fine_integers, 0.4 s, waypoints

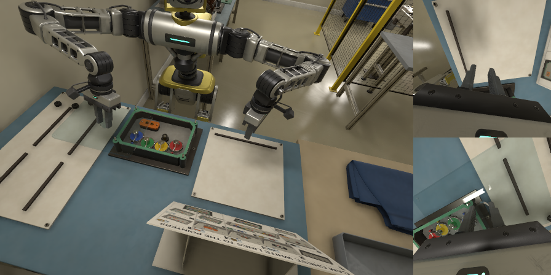R 438 -186 128, 24 -8 -97, -31 -95 1, 31. L 374 322 155, 0 0 -100, 90 -43 0, 28. Base. Camera 873 196 692, -63 -3 -77, -17 98 11
43764,-18628,12841,30350,-4759,3903,3058,37371,32244,15455,-26492,-16818,-4,2813,0,0,0

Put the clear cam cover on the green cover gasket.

39238,-5848,12853,30413,-4687,3883,2062,37345,32262,15462,-26499,-16823,-1,2813,-2,-9,-2
